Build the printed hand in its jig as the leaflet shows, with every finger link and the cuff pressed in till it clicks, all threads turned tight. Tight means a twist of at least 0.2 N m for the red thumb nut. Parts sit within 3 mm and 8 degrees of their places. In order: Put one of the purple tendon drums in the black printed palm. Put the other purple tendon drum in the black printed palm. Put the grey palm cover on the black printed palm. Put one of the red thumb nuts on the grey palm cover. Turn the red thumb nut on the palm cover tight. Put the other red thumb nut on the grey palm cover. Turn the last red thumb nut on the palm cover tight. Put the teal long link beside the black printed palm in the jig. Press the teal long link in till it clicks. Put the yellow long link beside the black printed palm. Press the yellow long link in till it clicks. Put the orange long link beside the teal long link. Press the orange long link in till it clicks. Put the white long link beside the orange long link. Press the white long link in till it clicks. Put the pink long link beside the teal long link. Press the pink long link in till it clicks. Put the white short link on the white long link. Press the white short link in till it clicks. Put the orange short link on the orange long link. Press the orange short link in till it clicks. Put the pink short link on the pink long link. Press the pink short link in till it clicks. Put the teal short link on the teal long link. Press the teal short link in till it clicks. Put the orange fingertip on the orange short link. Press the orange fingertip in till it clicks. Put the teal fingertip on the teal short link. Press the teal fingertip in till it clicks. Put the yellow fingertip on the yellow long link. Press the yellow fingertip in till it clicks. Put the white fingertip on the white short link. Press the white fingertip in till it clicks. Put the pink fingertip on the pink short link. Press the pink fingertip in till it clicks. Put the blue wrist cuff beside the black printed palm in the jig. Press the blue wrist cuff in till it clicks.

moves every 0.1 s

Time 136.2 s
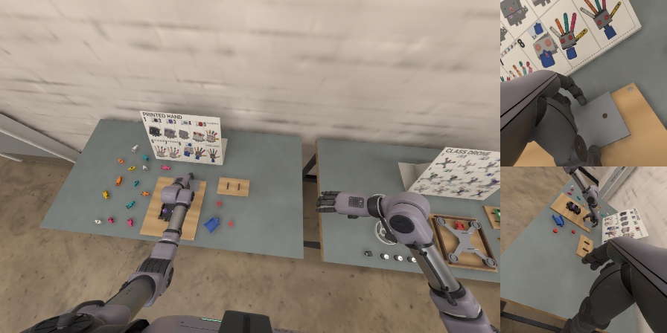C566 R581660274500600500404499529096t515488623i526605624m505606625r484606622l460602603e623616191 L416731322500600500505500400040t515491616i524416618m505457574r489460566l473462560e428650225

L500503500t500496499i500501501
L499503500t500495503i499505503m500500499r500500499l500500499
Lm500500497r500500497l500500497
Lt500494500i499507498
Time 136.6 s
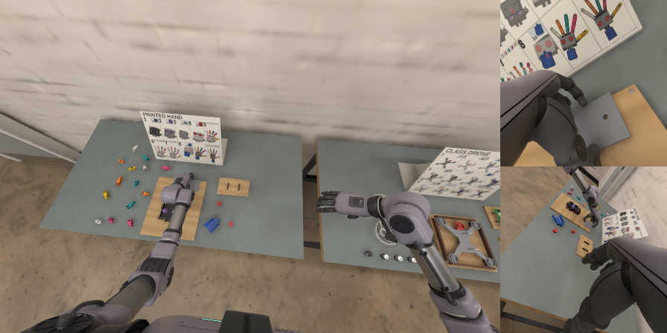C566 R581660274500600500404499529096t515488623i526605624m505606625r484606622l460602603e623616190 L416730323500600500505500400039t515490616i524418620m505456572r489460564l473462558e428650225

L500505497m500500497r500500497
Lm500500497r500500497l500499498
L500503498r500499498
L500501498t501494499i500506499m500500498r500499498l500499498
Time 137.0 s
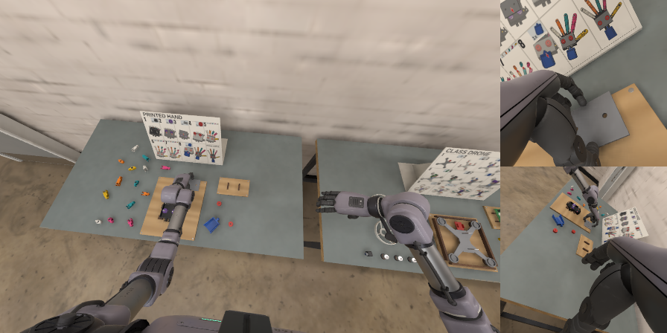C566 R581660274500600500404499529096t515488623i526605624m505606625r484606622l460602603e623616190 L416730323500600500505500400036t515488616i524418618m505456569r489459561l473461556e428650225

L500499498
L500496499t501493499i499508499m500500498r500499498l500500498
L500490499t501491499i499509499m500500497r500499498l500500498
L499482499i499510498r500499497
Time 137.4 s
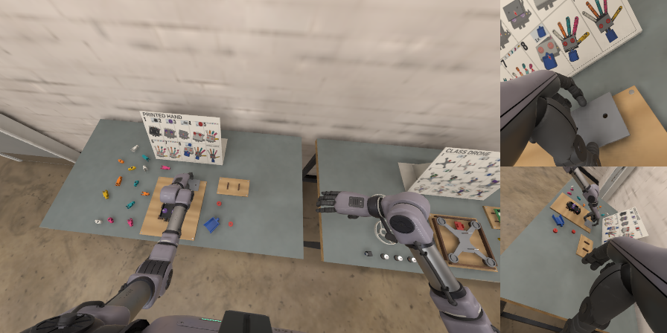C566 R581660274500600500404499529096t515488623i526605624m505606625r484606622l460602603e623616191 L416728322500600500505500400036t515488615i524418618m505456566r488458559l473461553e427650224

L496476494t501489498m500499497l500499498
L490473485
L482477473500501500500
L475487462499502499500i499511498m500499499r500499499l500499499
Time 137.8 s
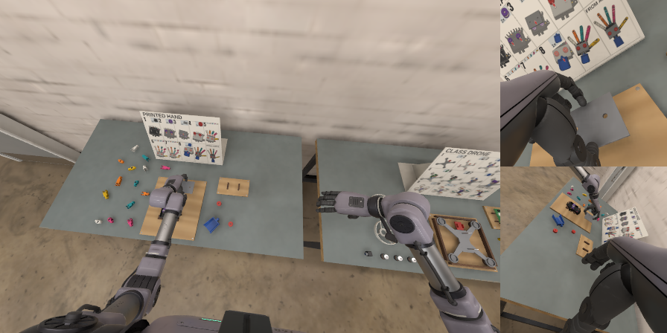C566 R581660274499600500404499529096t515488623i526605624m505606625r484606622l460602603e623616191 L411718314499600500504500400037t515488615i524418618m505455564r488458557l472460552e420649214

L471495455499502499500
L469498452500502500500
L469500452500502500500
L471503456
